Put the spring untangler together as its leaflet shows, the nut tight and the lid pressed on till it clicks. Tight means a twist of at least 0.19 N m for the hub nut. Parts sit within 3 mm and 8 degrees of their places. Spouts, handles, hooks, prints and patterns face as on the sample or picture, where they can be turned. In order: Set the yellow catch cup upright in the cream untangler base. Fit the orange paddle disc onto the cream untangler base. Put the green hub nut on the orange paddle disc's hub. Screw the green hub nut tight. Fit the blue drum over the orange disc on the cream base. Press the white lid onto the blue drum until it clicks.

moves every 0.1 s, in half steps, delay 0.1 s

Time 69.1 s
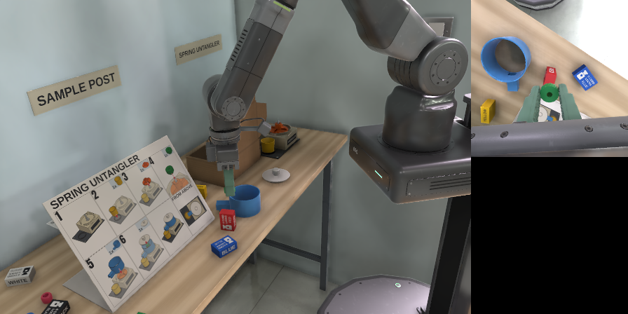C526 R485618446500600500513500401026e522474439

R552490576500462500500
R555490579502464500500
R557490581502464500500
R558490584500462500500
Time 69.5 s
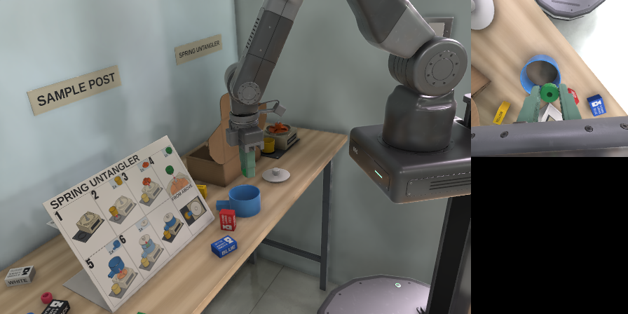C526 R497616463500600500540500408026e525470450

R560492586500462500500
R558492586502462500500
R556490585502464500500
R551490586502464499500
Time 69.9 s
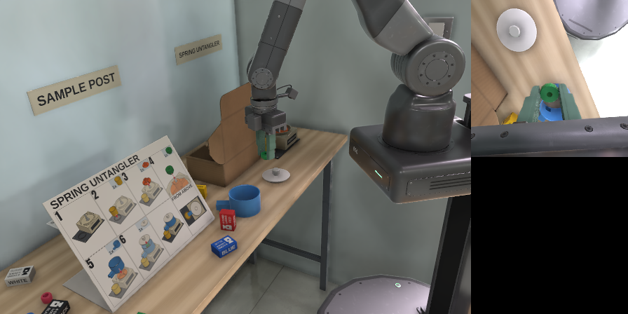C526 R509615481500600499565500424026e530467465

R549492586502462499500
R544492584502462500500
R537492585502462500500
R531490584502462499500
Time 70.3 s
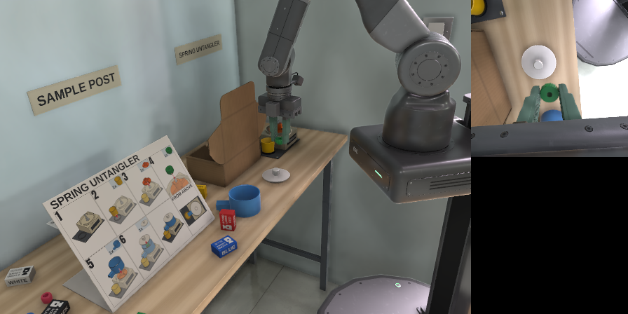C526 R520613500499600499583500445026e536466479

R528490583502462499500
R524492582500464500500
R517492582500464500500
R510490580502462500500
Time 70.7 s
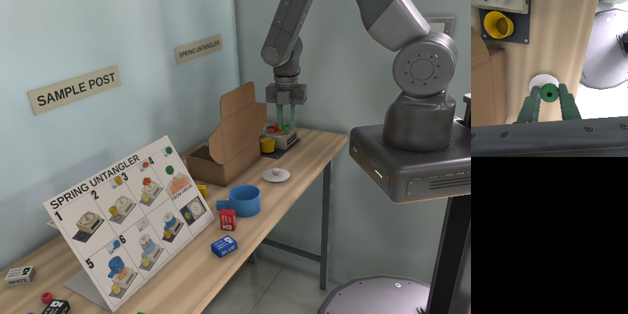C526 R526611519500600499595500470026e541466491

R504490577502462499500
R500490576502462499500
R494492577502462500500
R490490576500464500500
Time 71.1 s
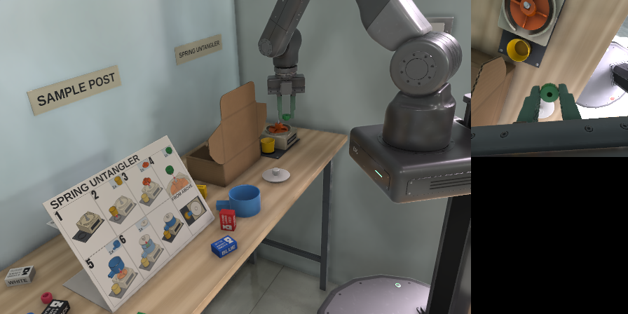C526 R526609536500600500600500499026e544468499

R490492576500464500500
R491494574502464500500
R491500572502464500500
R491522564500464500500
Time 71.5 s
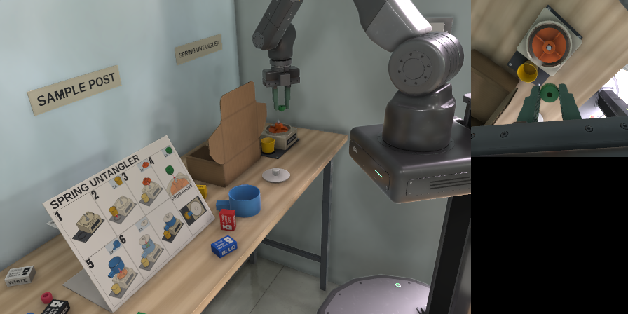C526 R524608553500600500596500527026e545473507

R492542550500468500500
R495550528502478500500
R500544508502488500500
R502524500
